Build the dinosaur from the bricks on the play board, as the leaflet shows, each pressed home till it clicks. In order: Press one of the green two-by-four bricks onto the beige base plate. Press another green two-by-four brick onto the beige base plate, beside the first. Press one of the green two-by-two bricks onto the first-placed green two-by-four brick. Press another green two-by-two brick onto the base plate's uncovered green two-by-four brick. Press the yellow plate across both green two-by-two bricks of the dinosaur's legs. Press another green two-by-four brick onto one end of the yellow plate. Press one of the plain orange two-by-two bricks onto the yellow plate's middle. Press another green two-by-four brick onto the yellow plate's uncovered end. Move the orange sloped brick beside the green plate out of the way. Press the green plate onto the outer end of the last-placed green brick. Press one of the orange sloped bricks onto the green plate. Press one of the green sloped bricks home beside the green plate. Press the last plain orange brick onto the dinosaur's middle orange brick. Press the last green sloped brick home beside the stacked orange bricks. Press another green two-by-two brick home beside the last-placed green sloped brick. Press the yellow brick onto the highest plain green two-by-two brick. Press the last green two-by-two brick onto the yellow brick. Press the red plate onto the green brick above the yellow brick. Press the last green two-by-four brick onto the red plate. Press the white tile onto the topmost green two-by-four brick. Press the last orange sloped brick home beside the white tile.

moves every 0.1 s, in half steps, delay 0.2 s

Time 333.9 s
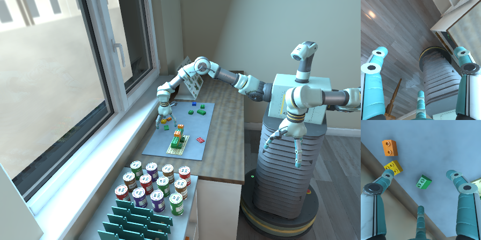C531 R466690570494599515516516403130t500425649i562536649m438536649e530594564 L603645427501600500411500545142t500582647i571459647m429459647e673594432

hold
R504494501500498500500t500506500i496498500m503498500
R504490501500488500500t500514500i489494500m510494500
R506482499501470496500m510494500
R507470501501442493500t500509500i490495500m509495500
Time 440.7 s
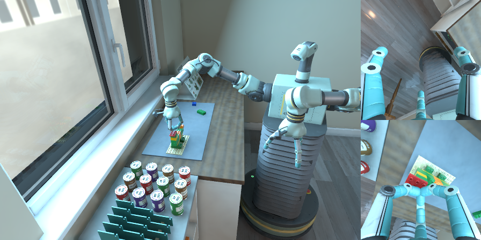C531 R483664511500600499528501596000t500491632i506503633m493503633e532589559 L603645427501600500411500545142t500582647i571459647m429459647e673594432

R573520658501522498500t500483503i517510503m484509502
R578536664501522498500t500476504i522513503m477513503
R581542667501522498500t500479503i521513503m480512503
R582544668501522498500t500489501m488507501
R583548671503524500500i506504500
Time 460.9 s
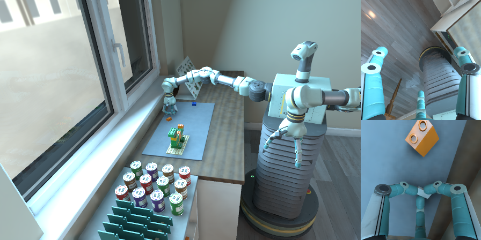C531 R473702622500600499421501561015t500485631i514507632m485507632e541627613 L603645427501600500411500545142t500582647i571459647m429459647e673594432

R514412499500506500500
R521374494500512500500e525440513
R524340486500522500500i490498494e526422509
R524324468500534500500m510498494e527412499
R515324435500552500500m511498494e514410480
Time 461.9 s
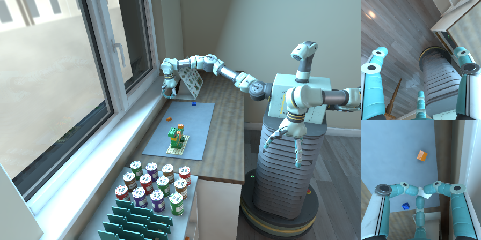C531 R476662609500600500447500585015t500486631i514506632m485507632e547606613 L603645427501600500411500545142t500582647i571459647m429459647e673594432

R503490316500616500500i489498493e455512445
R508494316500620500500e447522439
R511498316499624502500e442530432
R513498317499626502500t500501500m512498493e441528421
R512498324499622502500e443524412
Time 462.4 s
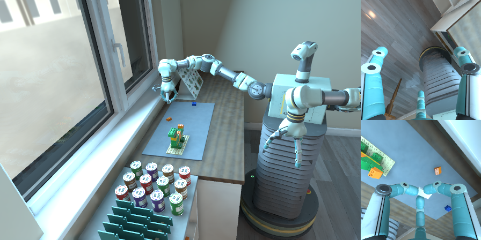C531 R475657575500600501515499599015t500486631i514506632m485507632e540604603 L603645427501600500411500545142t500582647i571459647m429459647e673594432

R512498334499616502500e449508404
R514498338499614502500e460486395
R513498335499616502500i488499493m512499493
R513496330499618502500
R512498321499620502500i489499493
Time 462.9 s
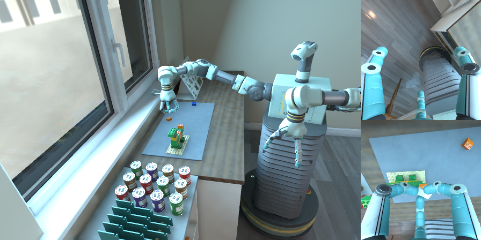C531 R477657542500600502580499560015t500486631i514506632m485507632e531606587 L603645427501600500411500545142t500582647i571459647m429459647e673594432

R513500330499612502500
R511506351499598502500
R510514390499572502500
R508524434499546502500
R505524468t500499500i488499493
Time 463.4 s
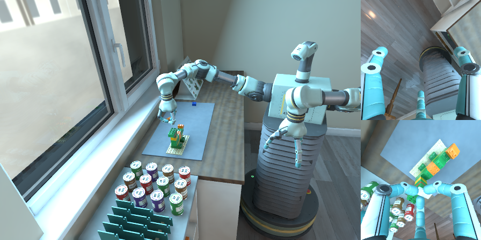C531 R479657511501600503600499491015t500486631i514506632m485507632e527599562 L603645427501600500411500545142t500582647i571459647m429459647e673594432

hold
Rt500503498i491496494m509496494
hold
R503498500
hold
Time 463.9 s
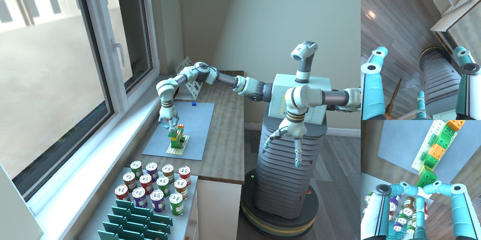C531 R479661503501600502596500471015t500486631i514506632m485507632e526600555 L603645427501600500411500545142t500582647i571459647m429459647e673594432

Ri491498495
hold
hold
R503500503499500502500m510498494
R505504504497500503500
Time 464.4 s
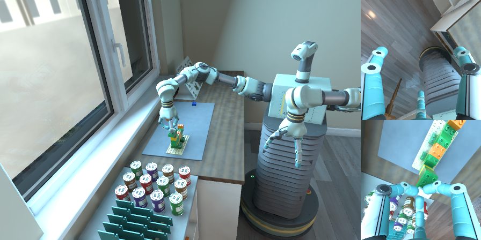C531 R479661503501600502596500471014t500486631i514506632m485506632e526601555 L603645427501600500411500545142t500582647i571459647m429459647e673594432

R505508504
R503508503
R503508503
R504508501
R504506501
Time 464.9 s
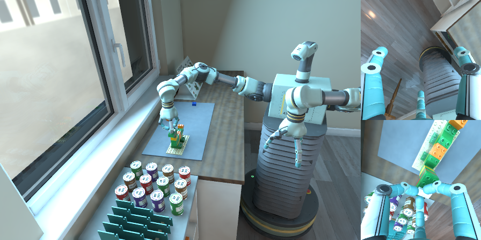C531 R479662503500600501596501471014t500486631i514506632m485506632e526601556 L603645427501600500411500545142t500582647i571459647m429459647e673594432

hold
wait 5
Rt500501499i495499497m505499497
R503498503t500499500i499500500m501500500
Rt500498500i501501500m499501500
Rt500497500i503502500m497502500
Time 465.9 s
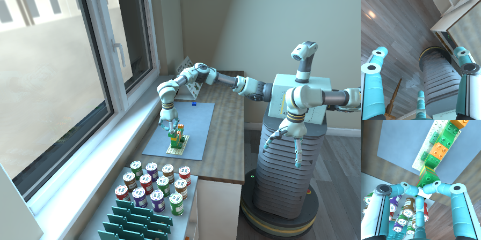C531 R479664503500600501596501471014t500486631i514505632m485506632e526602557 L603645427501600500411500545142t500582647i571459647m429459647e673594432

Rt500496500i504502500m496502500
Rt500496500i504503500m496503500
R504494501t500496501i503503500
Ri501503501m499502501
Rt500498502m500502501
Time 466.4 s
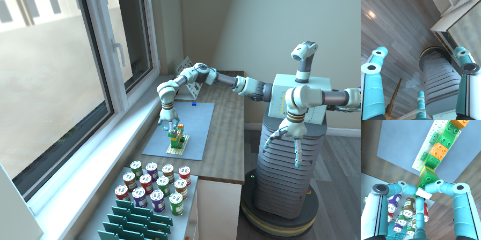C531 R479664503500600501596501471024t500481631i518508632m481509632e526602557 L603645427501600500411500545142t500582647i571459647m429459647e673594432

R504494501t500499501
R504486501
R504478501
R503478503
hold
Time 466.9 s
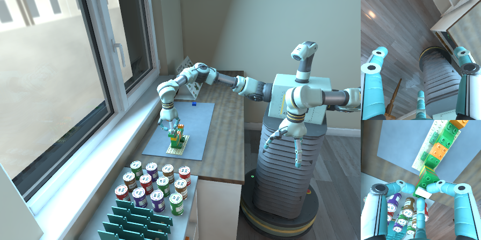C531 R479663503500600501596501471028t500478632i519510633m481511633e526602557 L603645427501600500411500545142t500582647i571459647m429459647e673594432

hold
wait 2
R506496499t500504500i496498500m504498500
Rt500505500i495498500
R510494498t500505500i495498500m505497500
R513492497t500504500i495497500m505497500
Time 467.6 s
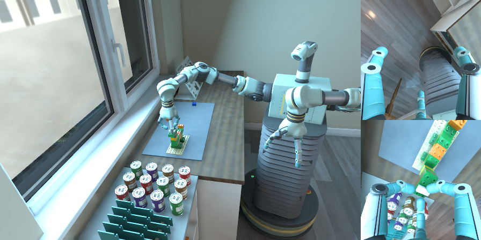C531 R479661503500600501596501471027t500479632i519510633m481511633e526601556 L603645427501600500411500545142t500582647i571459647m429459647e673594432

R514492499t500503500i495497500m505497500
Rt500504500i495497500m505497500
R507500501t500504500i495497499m505497499
R506506502t500504500i495497499m505497499
R504510501t500504500i495497500m505497500
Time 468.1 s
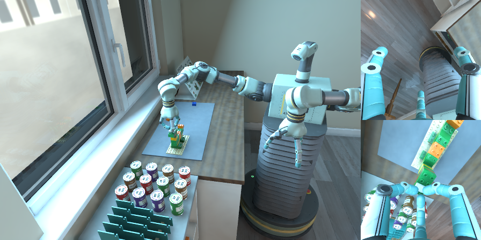C531 R481660502500600501596501471010t500486633i510506633m489506633e527600557 L603645427501600500411500545142t500582647i571459647m429459647e673594432

R504510501t500505500m504498500
R504510501t500505500m504498500
R504508501t500501499i498499498m502499498
Rt500503498i495497497m505497497
R503506503498502499500t500505496i491495494m508496494
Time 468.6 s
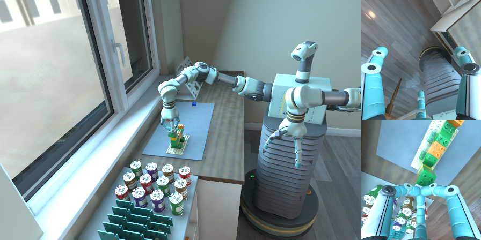C531 R481662502500600501596501471000t500492634i507503634m493504634e526601557 L603645427501600500411500545142t500582647i571459647m429459647e673594432

Rt500508495i488494492m511494492
Ri488494491m512494491
hold
Rt500507495
hold
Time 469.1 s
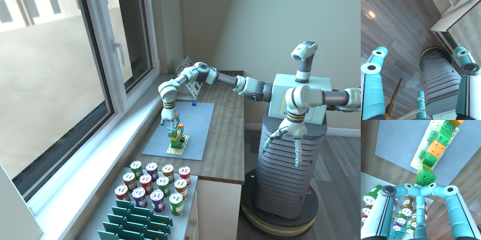C531 R481663502500600500596500471000t500493633i506502633m493503633e526601557 L603645427501600500411500545142t500582647i571459647m429459647e673594432

hold
R503504503
R503506503e495512496
Rt500505497i491496494m509495494
Rt500502498i495499497m505498497
Ri495500497
Rt500501498
Rt500502499
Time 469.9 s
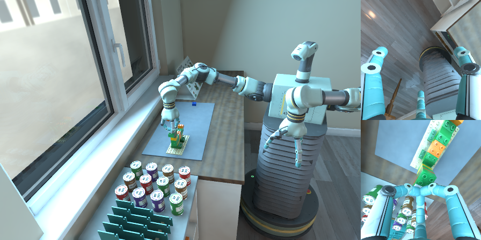C531 R481663502500600500596500471000t500492632i506502633m493503633e526602558 L603645427501600500411500545142t500582647i571459647m429459647e673594432

Rt500502499i495500498
Rt500502499
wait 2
R502500504
R502494504t500501499i496501498
R502486504
R502476507
R502466520502502501500
R500462541502506501500t500502499m505498497
R494468583502514501500
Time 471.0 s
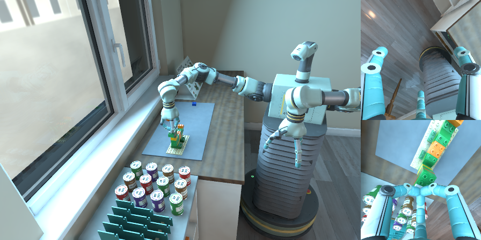C531 R481662503500600500596500471000t500491632i507503633m494503633e526602558 L602645427501600500411500545142t500582647i571459647m429459647e673594432

R488480625500520500500
R482488658500526500500t500495500i502504499m498502499e508534617
R482496674500528500500t500484502i513510500m487508500
R483498672500528500500t500482500i519513500m482511500
R485500666500526500500t500482500i518511500m482511500e516554604
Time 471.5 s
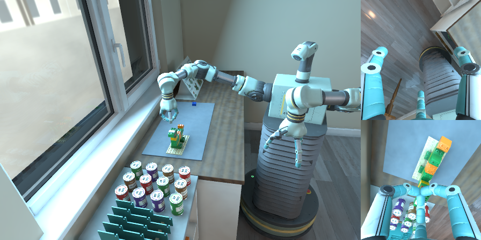C531 R478657521500600500592501461004t500488632i508505632m493504633e527602570 L603645427501600500411500545142t500582647i571459647m429459647e673594432

R486500659501526498500e520548589
R489500656503526500500t500495500m494503500
R487500658503526500500i502500500
R486502669503528500500
R487512678503528500500
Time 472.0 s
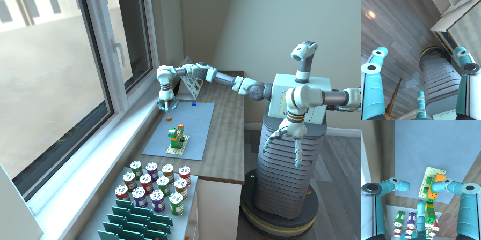C531 R474658551500600499584500445049t500467633i528517632m473516633e531611591 L603645427501600500411500545142t500582647i571459647m429459647e673594432

R491538681503530500500t500501500
R497568678503528500500
R499604662503526500500
R500630639501522498500
R500644598500516500500
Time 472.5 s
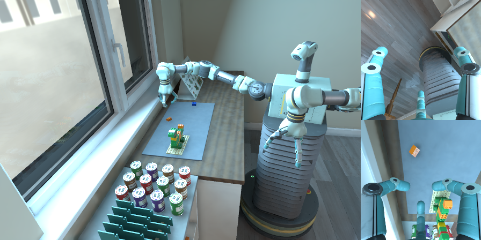C531 R471664583500600500573500431048t500468633i528517632m473516633e537613604 L603645427501600500411500545142t500582647i571459647m429459647e673594432

R499640561500510500500e499566517
R493616531502506501500
R487584515
R488548508
hold
